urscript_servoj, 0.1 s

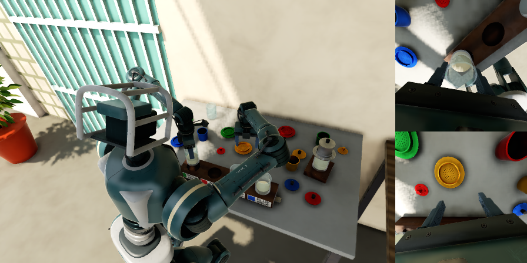R joints 102 14 -109 76 -74 79 26, 521 -48 97, -1 0 -100, 53 -85 -1, 80. L joints 118 34 -107 132 -73 75 56, 296 94 140, 0 0 -100, -59 -81 0, 61. Torso joints 326. Base. Camera -143 -558 964, 45 59 -67, 72 -69 -13
servoj([1.7862, 0.2513, -1.8951, 1.3221, -1.2884, 1.3719, 0.4458]) # right
rq_move(71) # right
servoj([2.0641, 0.5873, -1.8671, 2.3051, -1.2658, 1.3013, 0.9803]) # left
rq_move(114) # left
set_torso([0.326])
set_base([0.000, 0.000, 0.0000])

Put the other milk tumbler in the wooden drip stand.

servoj([1.7044, 0.1171, -1.9019, 1.1253, -1.3042, 1.3446, 0.4204]) # right
servoj([2.0537, 0.5559, -1.8649, 2.3265, -1.2814, 1.2812, 1.0194]) # left
rq_move(132) # left
set_base([0.000, 0.000, 0.0001])
